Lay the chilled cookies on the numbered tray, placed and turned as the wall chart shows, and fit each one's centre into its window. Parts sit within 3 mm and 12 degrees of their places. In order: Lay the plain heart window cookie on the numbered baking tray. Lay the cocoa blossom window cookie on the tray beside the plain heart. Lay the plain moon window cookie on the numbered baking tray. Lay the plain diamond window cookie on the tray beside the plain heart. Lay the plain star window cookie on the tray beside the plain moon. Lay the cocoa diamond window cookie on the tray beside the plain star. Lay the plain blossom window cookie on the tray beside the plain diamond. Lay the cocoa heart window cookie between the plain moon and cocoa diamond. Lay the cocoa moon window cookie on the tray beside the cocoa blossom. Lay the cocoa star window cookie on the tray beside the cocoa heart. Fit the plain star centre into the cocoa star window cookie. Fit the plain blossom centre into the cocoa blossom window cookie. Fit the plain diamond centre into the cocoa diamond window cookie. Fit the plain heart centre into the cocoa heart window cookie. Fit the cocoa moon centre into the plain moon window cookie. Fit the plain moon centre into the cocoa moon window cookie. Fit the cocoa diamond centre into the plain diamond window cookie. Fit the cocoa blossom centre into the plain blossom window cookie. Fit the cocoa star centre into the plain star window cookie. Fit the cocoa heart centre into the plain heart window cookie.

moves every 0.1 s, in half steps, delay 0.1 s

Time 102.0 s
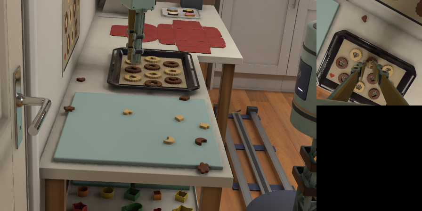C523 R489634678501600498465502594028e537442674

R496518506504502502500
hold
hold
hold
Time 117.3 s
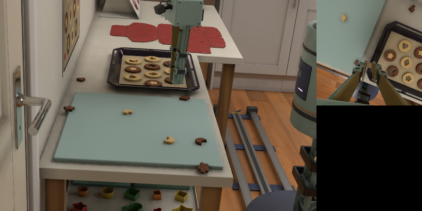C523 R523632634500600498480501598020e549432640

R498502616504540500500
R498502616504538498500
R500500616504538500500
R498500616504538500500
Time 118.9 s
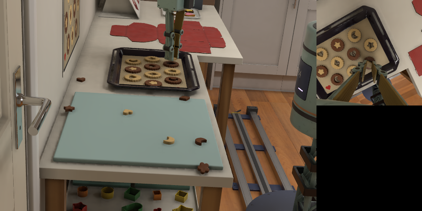C523 R522637700500600500557500582020e545437693

R500508500
R500516500
R500518500
R500512500
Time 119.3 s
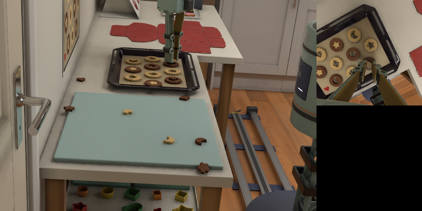C523 R522639700500600500557499582020e543439694

R500506500
R500506500
hold
hold
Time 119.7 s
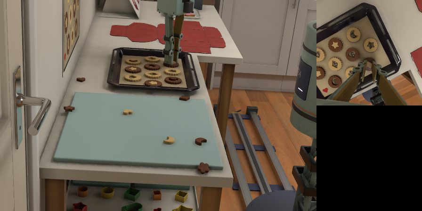C523 R522640700500600500557500582020e542440694

hold
R500500500500500500507
hold
hold
hold
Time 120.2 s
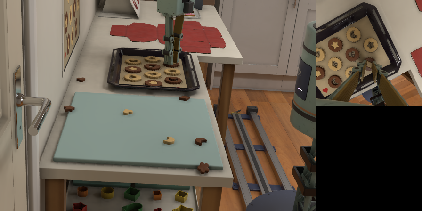C523 R522640700500600500557500582027e542440694

R500498500
R500492500
R497480492500496500509
R492464476500490500500
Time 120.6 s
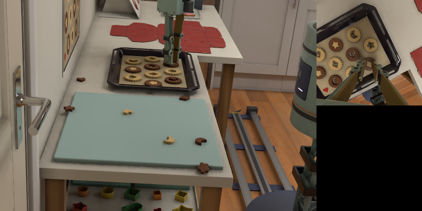C523 R522639700500600500556500583035e544438693

R484460449500482500500
R476470419500476500500
R469486398500472500500
R466494388498470500500
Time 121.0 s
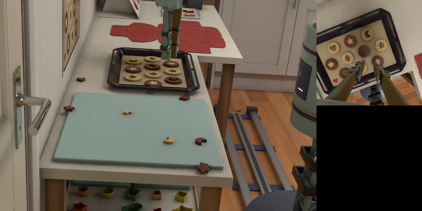C523 R518632685500600501542499591036e546433679

R468498388498470500500
R468502388498470500500
R468502388496470500500
R468500388496470500500
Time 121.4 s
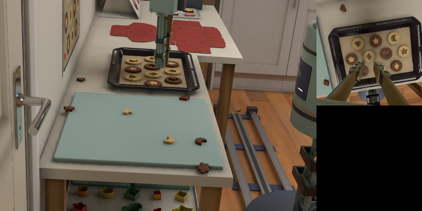C523 R511632661500600502521498598036e544434660

R470500388496470500500
R468500386496470500500
R468502388496470500500
R466502386496470500500
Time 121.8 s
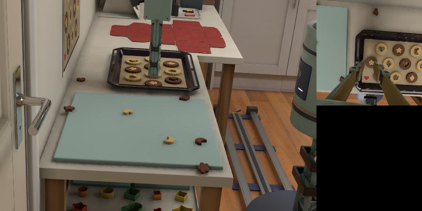C523 R505632638500600502500498600036e543436643

R468502386494470500500
R468500388494470500500
R468500388496470500500
R468502388496470500500
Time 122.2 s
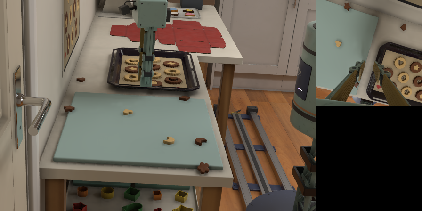C523 R498632615501600502478498598036e544440628

R468502388496470500500
R468502390494470502500
R471504396496472502500
R474508410496476500500
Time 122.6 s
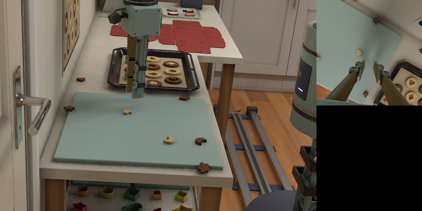C523 R492632592500600502458498591036e544445614

R479514433496482500500
R487520461496488502500
R495520482
hold
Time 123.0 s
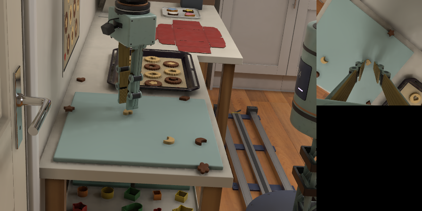C523 R489636582500600502449499586036e543449607

R500502500496500500500
hold
hold
hold
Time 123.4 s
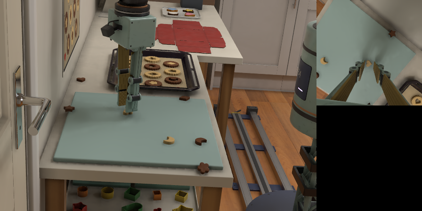C523 R489636582500600500449500586036e542449608

R500506500
R500514500
R500516500
R500514500
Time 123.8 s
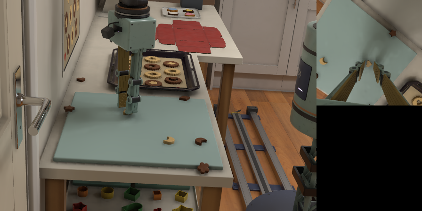C523 R489638582500600500449500586036e541451607

hold
R500504500
hold
R500500500500500500486
hold
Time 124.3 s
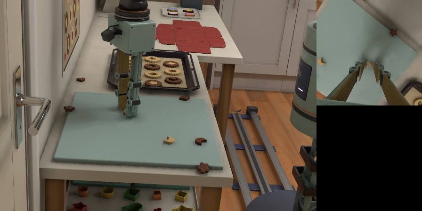C523 R489639582500600500449500586036e541452607

hold
hold
hold
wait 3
R500490500
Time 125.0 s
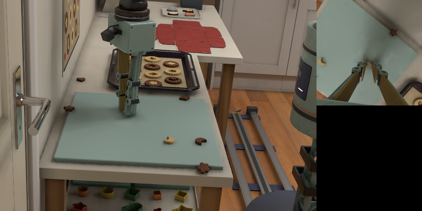C523 R489639582500600500449500586024e541452607

R500480502500502500500
R501472510500510500500
R503472522500518500500
R507474544500528500500
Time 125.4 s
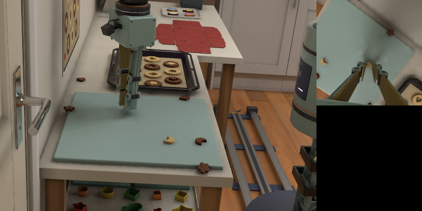C523 R489634584500600500455500589024e543448609

R510480561500536500500
R511490571500540500500
R511496571500540500500
R513498573502538498500
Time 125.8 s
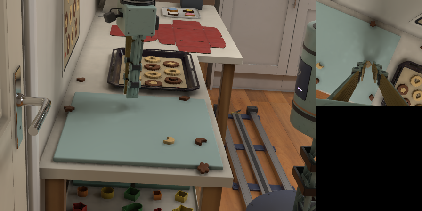C523 R491631598499600499481501598024e544443619

R511500573502538498500
R511500573502540498500
R513498573502540500500
R511500571502540500500
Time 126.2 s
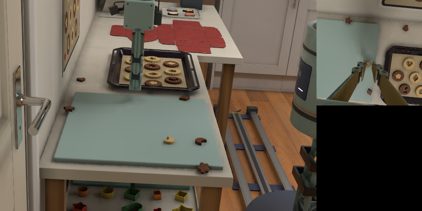C523 R494631615499600499513501599024e543440629

R513500571502538498500
R511500573502538498500
R513500573502538498500
R513500573502540500500
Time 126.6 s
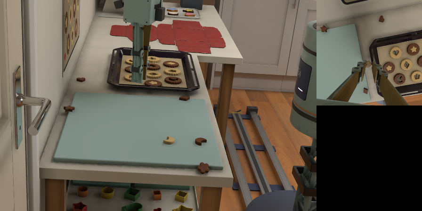C523 R496631628500600499537501593024e542438639

R511502573504540500500
R513500573504540500500
R511498571502538500500
R511498571502538498500
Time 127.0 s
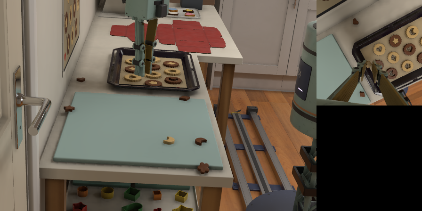C523 R498631644499600499562501578024e542437649

R511500573502540498500
R511502573502540500500
R513500573502538500500
R513500571504538500500
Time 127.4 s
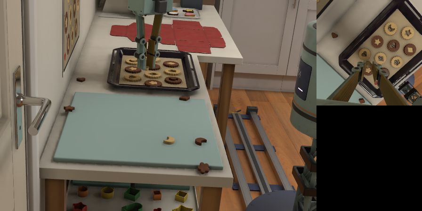C523 R501631659500600499582501557024e542436661

R513500571504538498500
R513500573502540498500
R511502573502540500500
R511504573502538500500
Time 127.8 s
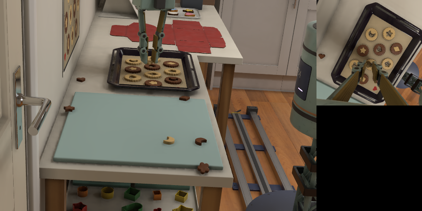C523 R503632676500600499596501528024e543436672

R511506569502536500500
R510510561502534500500
R509514549504528500500
R504522530504520498500
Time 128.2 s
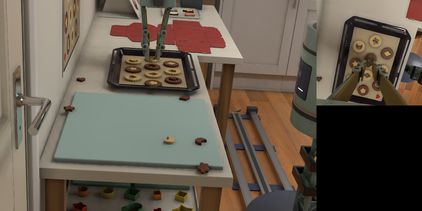C523 R505634688500600499600500506024e542437682

R503522514502512500500
R500516504502504500500
hold
hold
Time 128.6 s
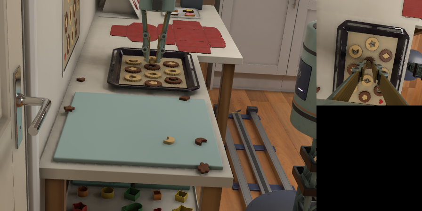C523 R505637689500600499600500502024e540440683

hold
R500508500
R500516500
R500516500
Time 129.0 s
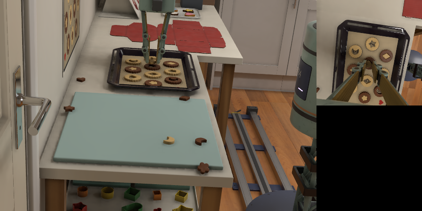C523 R505638689500600500600500502024e539441683

R500508500
R500506500
R500506500
R500504500
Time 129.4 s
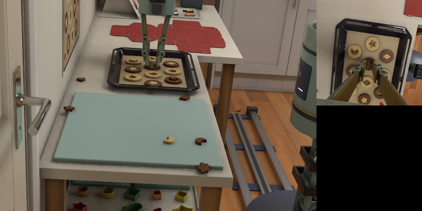C523 R505640689500600500600500502024e538442683

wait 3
R500502500500500500507
hold
R500500500
hold
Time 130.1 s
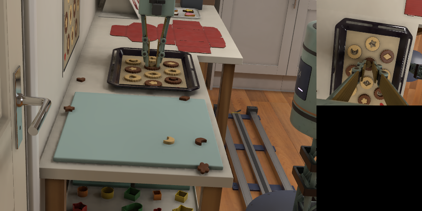C523 R505640689500600500600500502030e538442683

hold
R500494500
R500486496500500500511
R503472484500496500500
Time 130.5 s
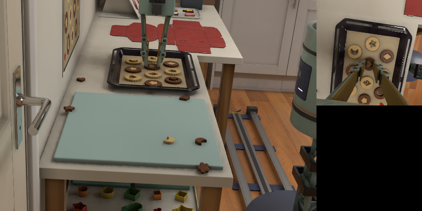C523 R505639689500600500600500502040e539441683

R508462463500492500500
R515464431500490500500
R521476402500486500500
R522490388500484500500
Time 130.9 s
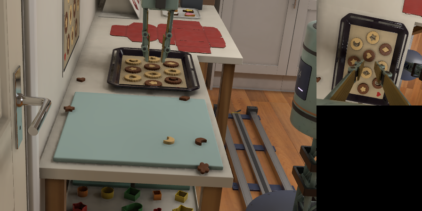C523 R508632676499600500600501510042e543435672

R524498386500484498500
R522502386498486498500
R524500386498486498500
R524500386496484498500
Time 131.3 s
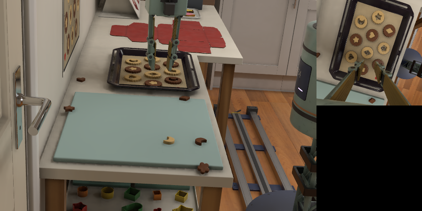C523 R513632652500600502598500520042e545434653

R522500384496484498500
R522502384496486498500
R524500384496486498500
R524500384496484500500
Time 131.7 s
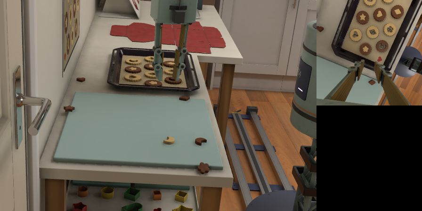C523 R518632628500600502595500531042e548433635

R524500384496484500500
R524500384496484498500
R522500384496484498500
R522500384496486498500
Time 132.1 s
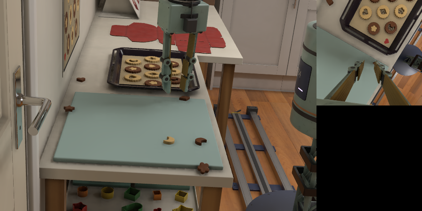C523 R523632605499600502591500542042e554434617

R524500386496486498500
R524502384496484498500
R524502384496484498500
R524500384496486498500
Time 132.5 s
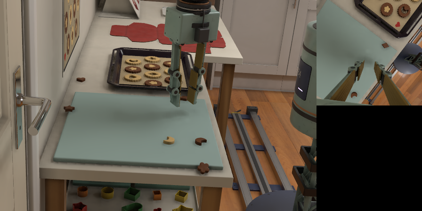C523 R529632581499600502586499551042e561436600

R524500384496486498500
R524502384496484498500
R522504386496484498500
R519506398496486498500
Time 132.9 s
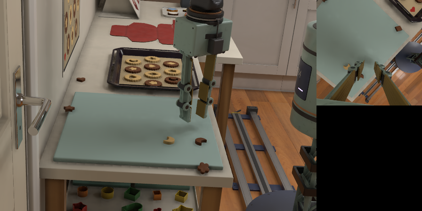C523 R534632555500600502579499561042e568439586

R518510415494490498500
R512518443494492500500
R506522468
hold
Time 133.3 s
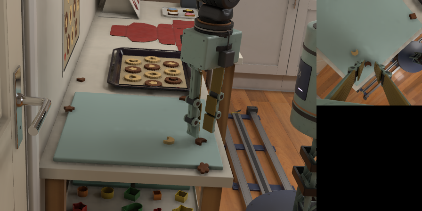C523 R537635545499600502576499565042e571443577

R498506496
hold
hold
R500508502
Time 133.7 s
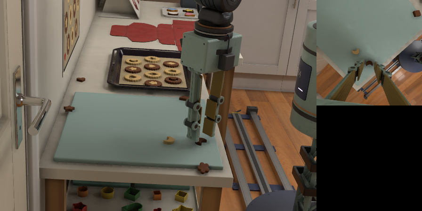C523 R536636544500600500576500565042e570443577

R500514502
R500516500500502500500
R500512498
R500506498
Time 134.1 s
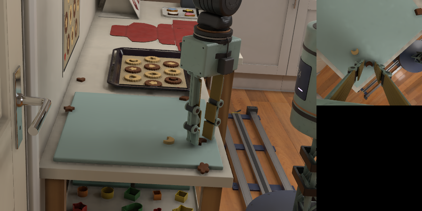C523 R536639544500600500577500564042e569445576

R500504500
hold
R500500500500500500485
hold
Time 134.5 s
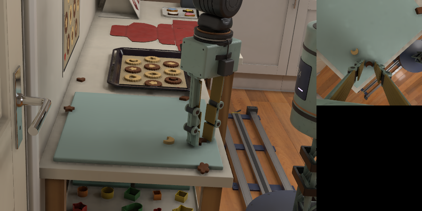C523 R536639544500600500577500564041e569445576

hold
hold
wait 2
R500490500
R498480502500498500500
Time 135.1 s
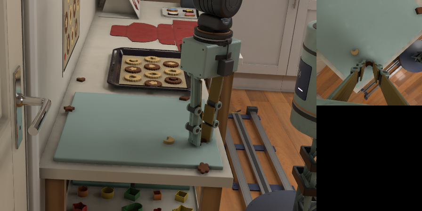C523 R536639544500600500577500564029e569445576

R495470516500490500500
R490468537500480498500
R482472563500470498500
R474482584500464500500
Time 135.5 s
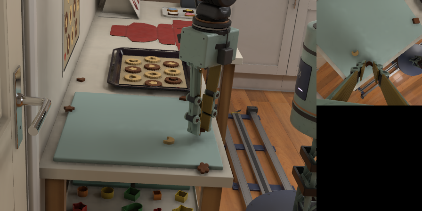C523 R534632551500600500568500574029e569439583

R470494596500462500500
R471498598502460500500
R471500598502460500500
R471500598504460500500
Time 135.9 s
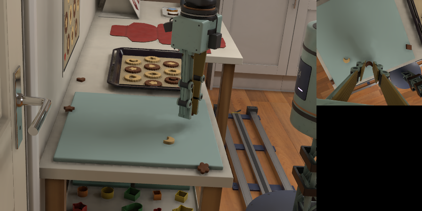C523 R528631571500600499544501590029e562436597

R469500598504460500500
R471500598504460502500
R471500598502460502500
R471500598502460502500
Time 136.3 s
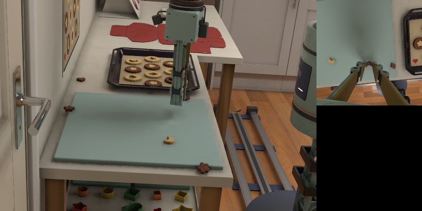C523 R521631592500600498516502599029e555435611

R471500598504460500500
R471500598504460500500
R471502598504460502500
R471500598504462502500
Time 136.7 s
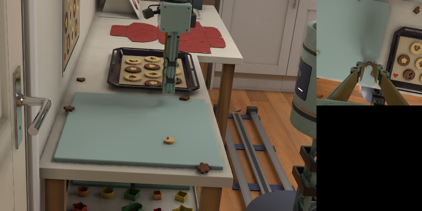C523 R515631612500600498486502599029e550435626

R471500598504462502500
R469500598504460500500
R471500598504460500500
R471500598504460502500
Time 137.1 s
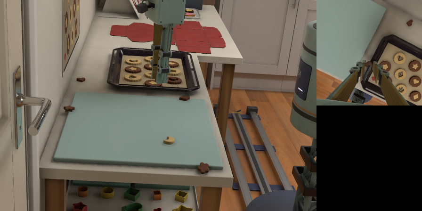C523 R509631632501600498459502591029e545435641

R471500598504460502500
R469502598504460502500
R469502598504460502500
R471500600504460502500
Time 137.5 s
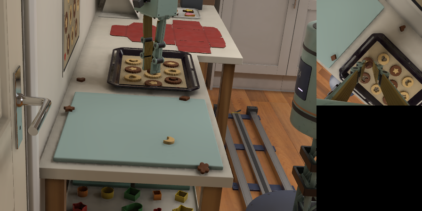C523 R503631653500600498434501575029e542436656

R471500600504460502500
R469500598504460502500
R469502598504460500500
R469500598504460500500
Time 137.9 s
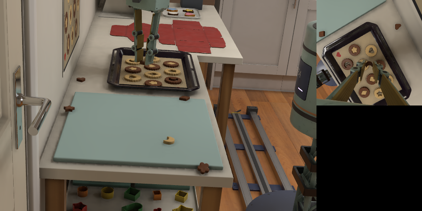C523 R496631673501600498415501553029e541438671

R469502598504462502500
R470504596504462502500
R474510586504466502500
R479516572504470502500
